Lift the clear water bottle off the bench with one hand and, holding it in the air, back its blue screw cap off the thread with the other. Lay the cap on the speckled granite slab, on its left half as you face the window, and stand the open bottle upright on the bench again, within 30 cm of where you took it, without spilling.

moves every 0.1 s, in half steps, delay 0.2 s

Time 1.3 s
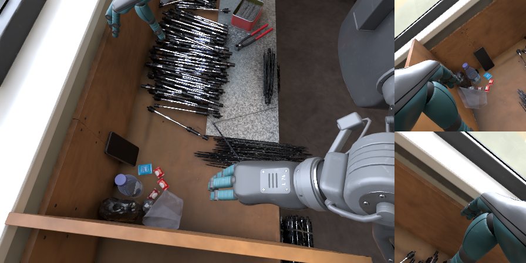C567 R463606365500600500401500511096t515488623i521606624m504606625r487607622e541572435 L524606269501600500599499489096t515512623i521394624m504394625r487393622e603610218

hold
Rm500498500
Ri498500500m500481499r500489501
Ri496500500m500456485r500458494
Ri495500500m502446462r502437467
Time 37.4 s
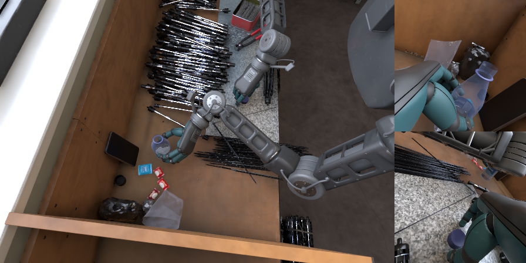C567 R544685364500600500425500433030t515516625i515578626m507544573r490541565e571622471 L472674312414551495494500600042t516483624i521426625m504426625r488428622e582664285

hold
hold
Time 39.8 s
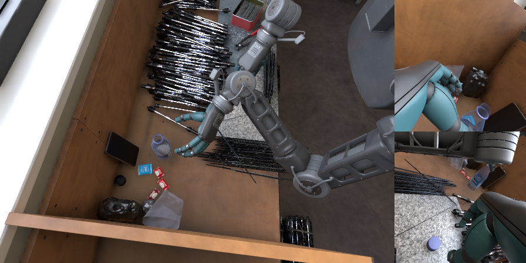C567 R543660370500600500425500433030t515516625i515578626m506544574r490540566e571609477 L488650313414551495494500600082t515502624i521405626m504404626r488404621e587667286

hold
hold
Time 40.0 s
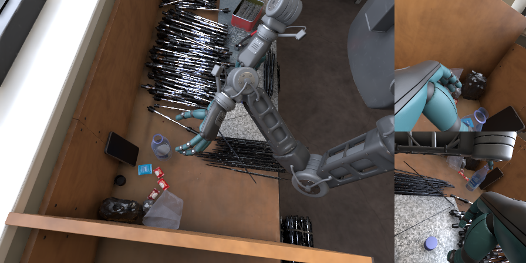C567 R543658371500600500426500433030t515516625i515578626m506544574r490540566e572607478 L489647313414551495494500600082t515502624i521405626m504404626r488404621e586666287

hold
L500500500
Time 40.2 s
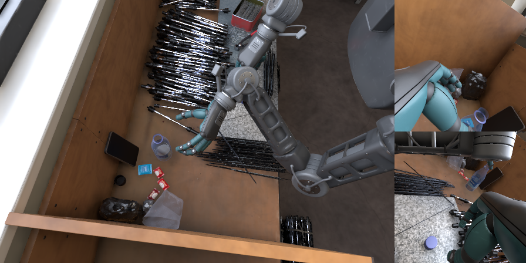C567 R543658371500600500425500433030t515516625i515578626m506544574r490540566e572607478 L489647313414551495494500600082t515502624i521405626m504404626r488404621e586666287

hold
hold
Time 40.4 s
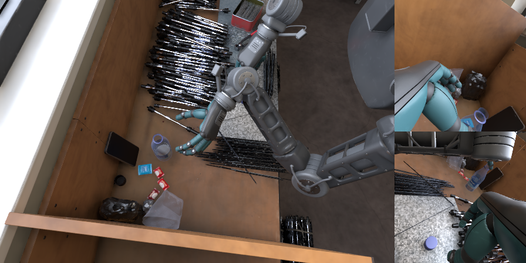C567 R543658371500600500425500433030t515516625i515578626m506544574r490540566e572607478 L489647313414551495494500600082t515502624i521405626m504404626r488404621e586666287

hold
hold
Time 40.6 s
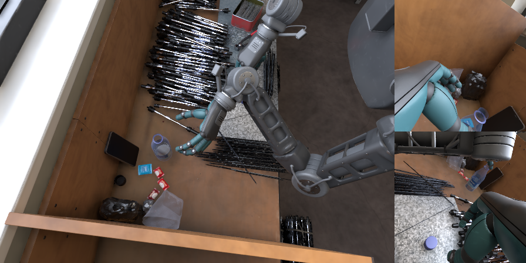C567 R543658371500600500425500433030t515516625i515578626m506544574r490540566e572607478 L489647313414551495494500600082t515502624i521405626m504404626r488404621e586666287

hold
hold
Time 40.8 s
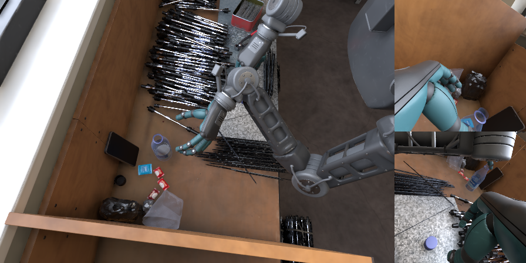C567 R543658371500600500425500433030t515516625i515578626m506544574r490540566e572607478 L489647313414551495494500600082t515502624i521405626m504404626r488404621e586666287

hold
hold
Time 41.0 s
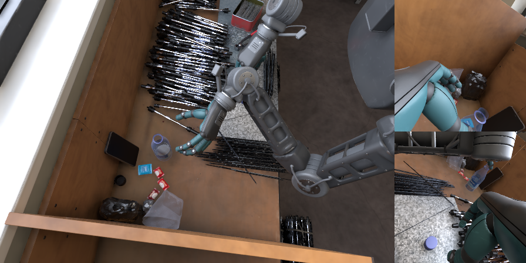C567 R543658371500600500425500433030t515516625i515578626m506544574r490540566e572607478 L489647313414551495494500600082t515502624i521405626m504404626r488404621e586666287

done
